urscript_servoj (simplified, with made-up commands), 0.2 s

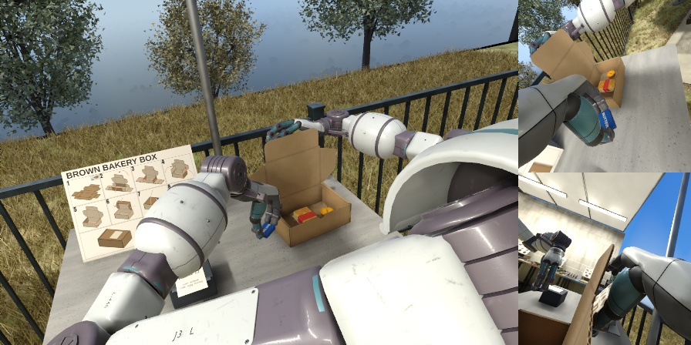R joints 80 16 -41 44 134 -81 -79, 848 12 225, -18 81 -56, 8 58 81, 119, tips 21 -14 152, 30 129 154, 6 130 154. L joints 64 58 -49 116 74 -63 -10, 625 198 140, -1 2 -100, -55 83 2, 44, tips 21 -24 153, 30 -89 155, 6 -89 154. Torso joints 490. Base. Camera -52 454 722, 82 -30 -49, -40 -91 -10
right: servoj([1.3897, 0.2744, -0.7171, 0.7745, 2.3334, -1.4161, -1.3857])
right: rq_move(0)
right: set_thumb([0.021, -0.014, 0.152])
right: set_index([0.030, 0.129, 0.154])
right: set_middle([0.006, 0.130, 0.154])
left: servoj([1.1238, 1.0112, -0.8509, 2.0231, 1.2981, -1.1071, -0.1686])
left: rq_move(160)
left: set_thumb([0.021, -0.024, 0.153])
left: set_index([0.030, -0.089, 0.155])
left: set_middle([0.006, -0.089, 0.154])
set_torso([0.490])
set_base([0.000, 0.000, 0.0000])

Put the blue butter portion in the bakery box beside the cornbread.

right: servoj([1.3910, 0.2741, -0.7173, 0.7735, 2.3328, -1.4158, -1.3857])
right: set_middle([0.006, 0.131, 0.155])
left: servoj([1.1207, 0.9785, -0.8756, 2.1010, 1.1039, -1.1205, 0.1346])
left: rq_move(192)
left: set_thumb([0.021, -0.030, 0.152])
left: set_index([0.030, -0.086, 0.154])
left: set_middle([0.006, -0.087, 0.154])
set_base([0.000, 0.000, 0.0002])
